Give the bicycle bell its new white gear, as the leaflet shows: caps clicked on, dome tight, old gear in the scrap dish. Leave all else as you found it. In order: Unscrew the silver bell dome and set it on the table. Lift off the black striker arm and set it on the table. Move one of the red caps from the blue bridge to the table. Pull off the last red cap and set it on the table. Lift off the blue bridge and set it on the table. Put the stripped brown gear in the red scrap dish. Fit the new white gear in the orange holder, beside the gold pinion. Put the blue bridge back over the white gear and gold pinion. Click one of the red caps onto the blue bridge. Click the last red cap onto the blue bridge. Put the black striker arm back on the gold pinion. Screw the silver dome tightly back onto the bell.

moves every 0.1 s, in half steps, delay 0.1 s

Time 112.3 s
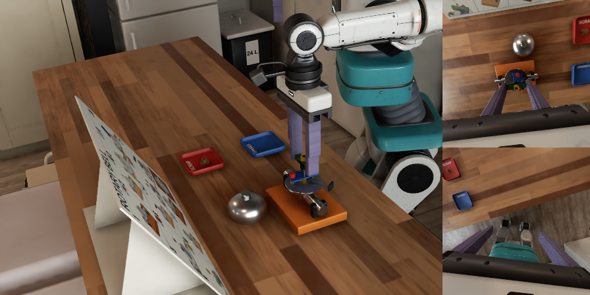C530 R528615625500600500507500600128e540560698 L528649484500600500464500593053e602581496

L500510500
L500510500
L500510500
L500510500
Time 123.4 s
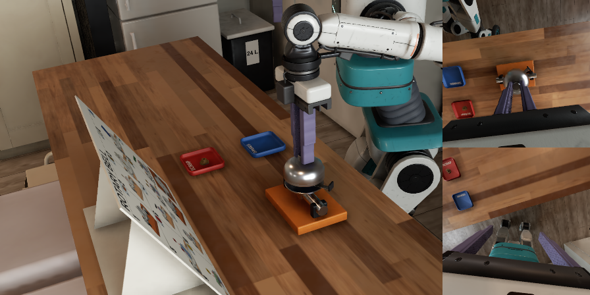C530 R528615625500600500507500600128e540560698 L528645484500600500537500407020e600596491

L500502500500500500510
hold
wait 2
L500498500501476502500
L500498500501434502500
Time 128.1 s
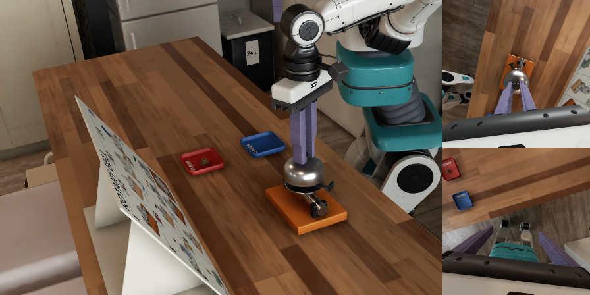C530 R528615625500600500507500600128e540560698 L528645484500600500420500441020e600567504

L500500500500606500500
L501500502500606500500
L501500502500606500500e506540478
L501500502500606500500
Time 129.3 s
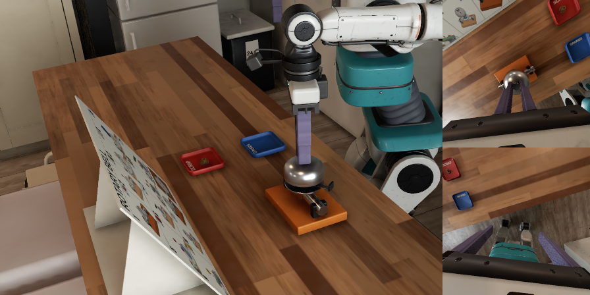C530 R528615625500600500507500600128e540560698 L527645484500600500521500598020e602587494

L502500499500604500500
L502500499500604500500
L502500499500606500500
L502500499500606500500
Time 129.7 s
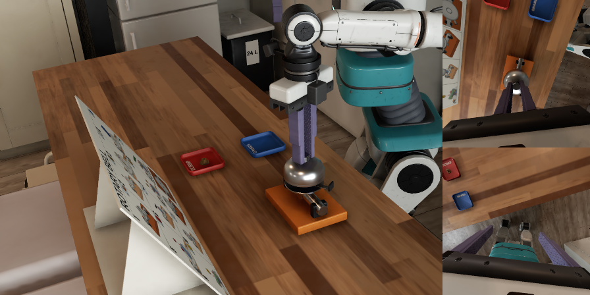C530 R528615625500600500507500600128e540560698 L528645484500600500585500553020e601591492

L502500499500606500500
L502500499500606500500
L502500499500606500500
L502500499500606500500
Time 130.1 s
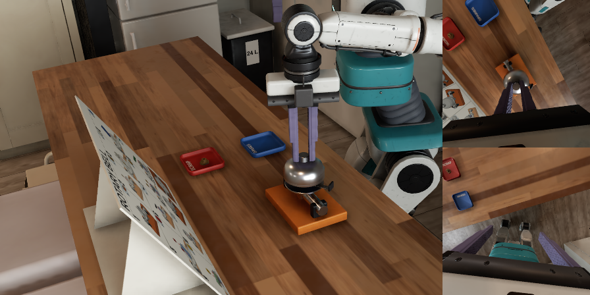C530 R528615625500600500507500600128e540560698 L528645484500600500597500476020e601593491

L500500497500606500500e500498500
L500500497500606500500
L499500498500606500500
L499500498500582500500
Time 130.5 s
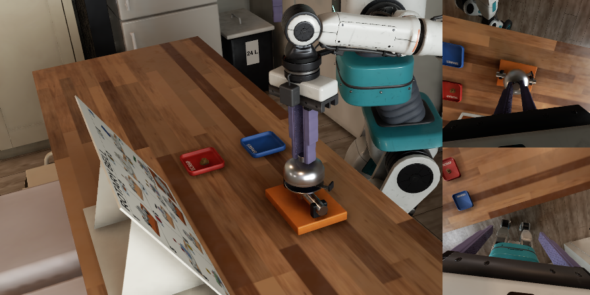C530 R528615625500600500507500600128e540560698 L528645484500600500550500413020e600594491

L500500500500540500500
hold
hold
L500500500500500500510
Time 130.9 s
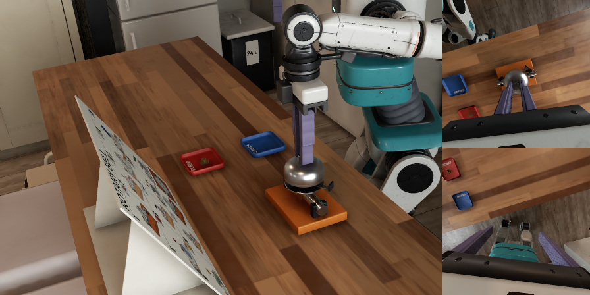C530 R528615625500600500507500600128e540560698 L528645484500600500524500403020e600595491

hold
hold
hold
L500500500500492500500
L500500500500456500500
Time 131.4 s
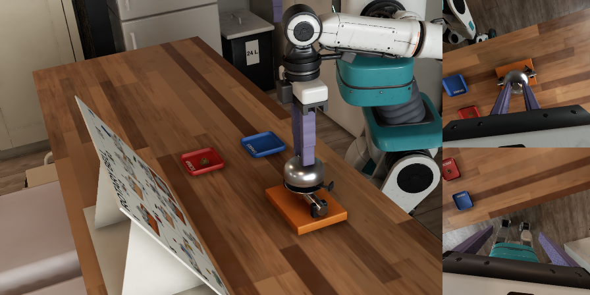C530 R528615625500600500507500600128e540560698 L528645484500600500525500403030e600595491

L500500500500418500500
L500500500500400500500
L500500500500396500500
L500500500500396500500
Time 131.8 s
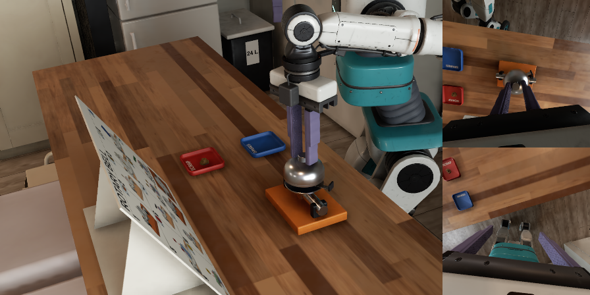C530 R528615625500600500507500600128e540560698 L528645484500600500576500435030e601592492

L500500500500396500500
L500500500498396501500
L500500500500398500500e504488505
L498500501501398502500
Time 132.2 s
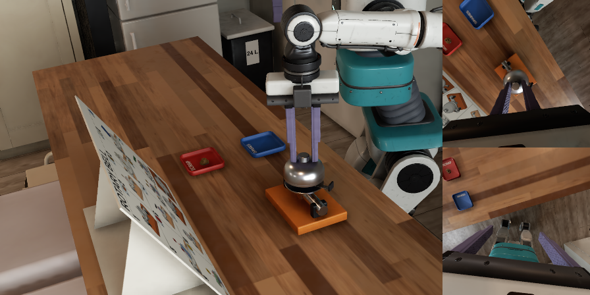C530 R528615625500600500507500600128e540560698 L528645484501600500600500508030e601588493

L499500498501396502500
L500500500500396500500
L500498500500396500500
L500500500500396500500
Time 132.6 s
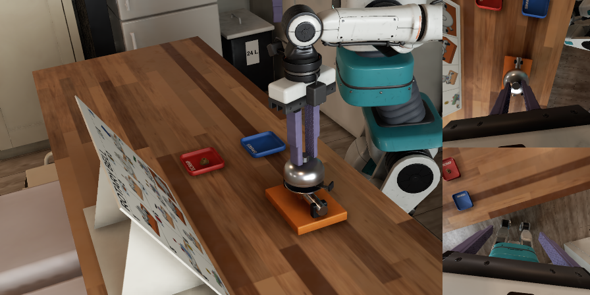C530 R528615625500600500507500600128e540560698 L528645484500600500565500576030e602584495

L500500500500396500500
L500500500500398500500
L500500500498398501500e501478512
L500500500498396501500
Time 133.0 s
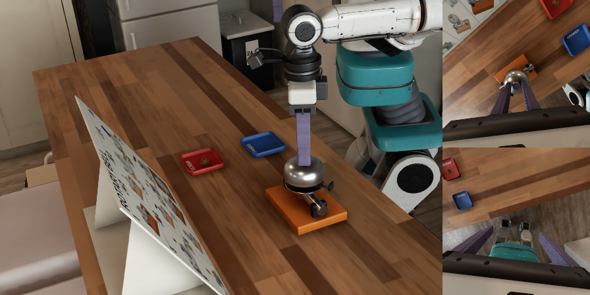C530 R528615625500600500507500600128e540560698 L528645484500600500493500600030e602578497

L500500500500396500500
L500498500500396500500
L500500500500396500500
L500500500500398500500
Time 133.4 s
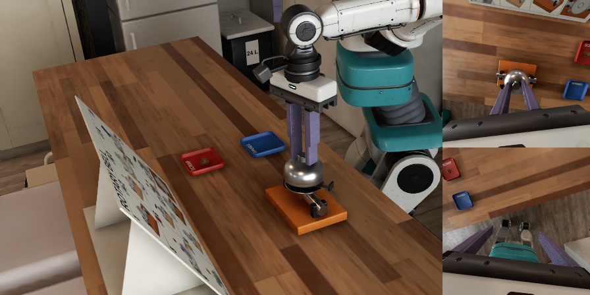C530 R528615625500600500507500600128e540560698 L528645484500600500424500565030e601572501

L500500500500398500500
L500500500500396500500
L500500500500396500500
L500498500498398501500e495478516
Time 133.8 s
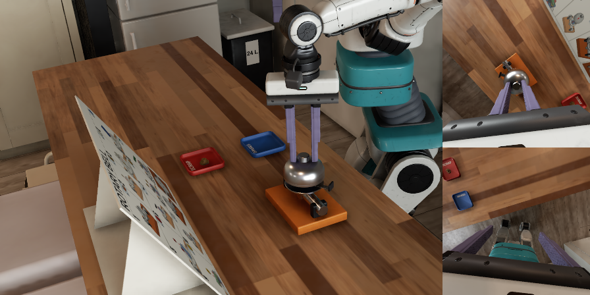C530 R528615625500600500507500600128e540560698 L528645484501600500400501492030e598564506

L500498500498398501500e499492506
L500500500500396500500e500498500
L500502500500402500500e498498501
L500500500500440500500
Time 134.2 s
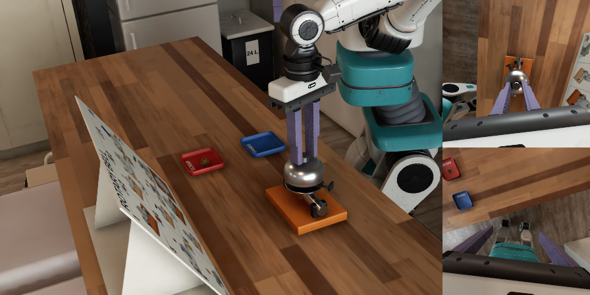C530 R528615625500600500507500600128e540560698 L528645484500600500434500425030e598562507

L500500500500480500500
hold
L500500500500500500470
hold
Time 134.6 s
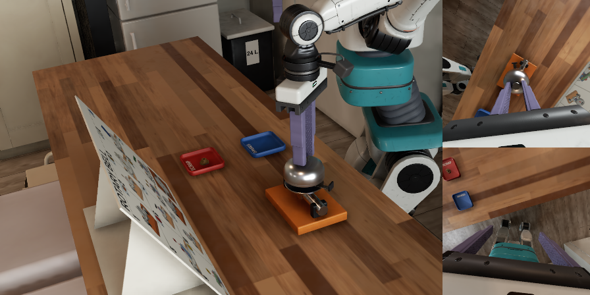C530 R528615625500600500507500600128e540560698 L528645484500600500449500414030e597562507

hold
hold
hold
hold
L500500500500508500500
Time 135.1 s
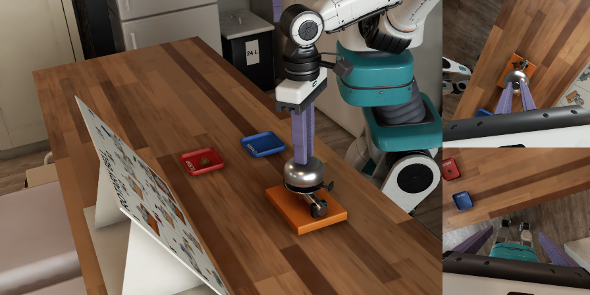C530 R528615625500600500507500600128e540560698 L528645484500600500449500414020e598562508

L500500500500544500500
L500500500500582500500
L500500500500600500500
L500500500500604500500
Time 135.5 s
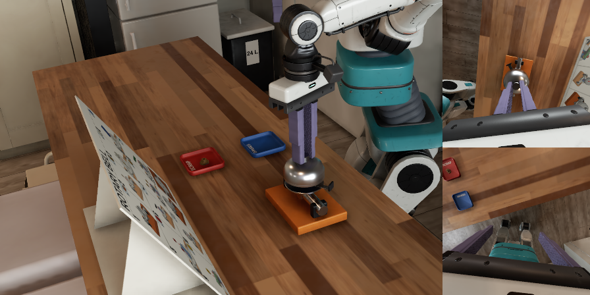C530 R528615625500600500507500600128e540560698 L528645484500600500413500451020e600567504

L500500500500604500500
L500500500500602500500
L500500500500602500500
L500500500500604500500
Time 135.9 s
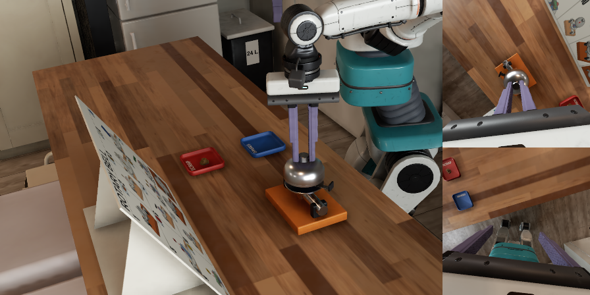C530 R528615625500600500507500600128e540560698 L528645484500600500404500527020e601574499

L500500500500604500500
L500500500500602500500
L500500500500602500500e501534484
L500500500500604500500
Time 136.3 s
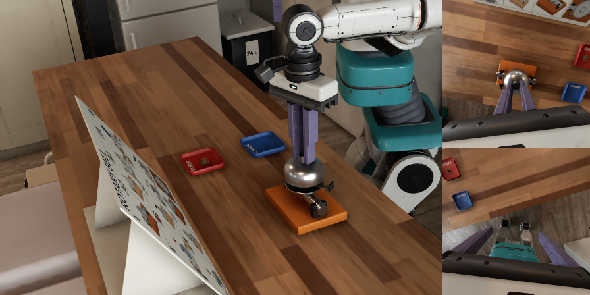C530 R528615625500600500507500600128e540560698 L528645484500600500451500587020e602581496

L500500500500604500500
L502502499500604500500
L502502499500604500500
L500502500500602500500
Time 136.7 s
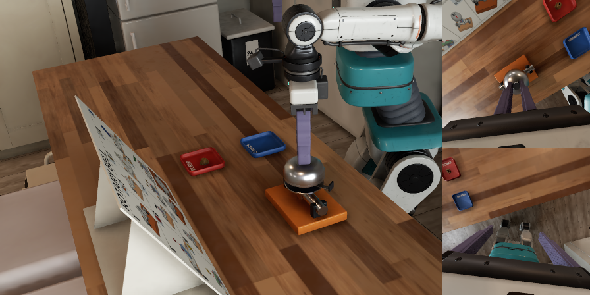C530 R528615625500600500507500600128e540560698 L528645484500600500527500596020e602587494

L500502500500602500500
L500502500500604500500
L502502499500604500500
L502502499500604500500
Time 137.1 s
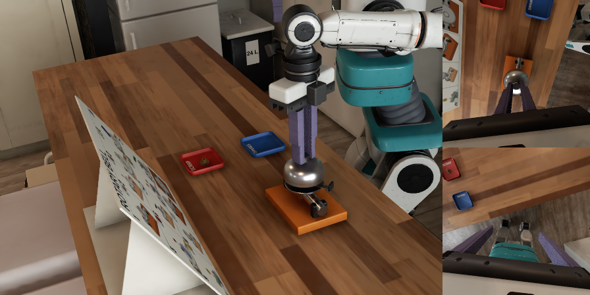C530 R528615625500600500507500600128e540560698 L528645484500600500587500549020e601590492

L502502499500604500500
L500502500500604500500
L500502500498602501500
L500502500498602501500
